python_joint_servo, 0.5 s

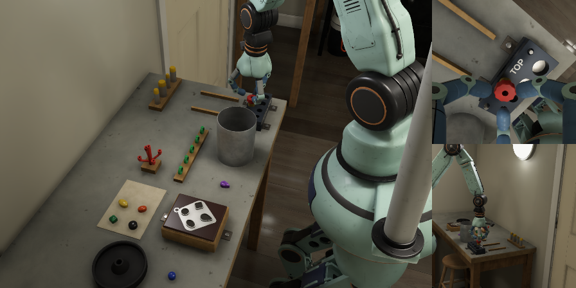R joints 34 21 129 9 23 132, 291 -212 68, 0 -1 -100, -100 -9 0, 34, tips 0 -25 132, 22 12 132, -22 12 132. Torso joints 280. Base. Camera 91 719 783, 22 -68 -69, -95 -32 1
arm.servo_j([0.593, 0.367, 2.258, 0.163, 0.400, 2.309])
arm.gripper.move(0.034)
arm.move_thumb(0.000, -0.025, 0.132)
arm.move_index(0.022, 0.012, 0.132)
arm.move_middle(-0.022, 0.012, 0.132)
torso.move(0.280)
base.move(0.000, 0.000, 0.000)

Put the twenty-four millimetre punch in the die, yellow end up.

arm.servo_j([0.534, 0.331, 2.209, 0.154, 0.396, 1.793])
arm.move_thumb(0.000, -0.025, 0.133)
arm.move_index(0.022, 0.013, 0.133)
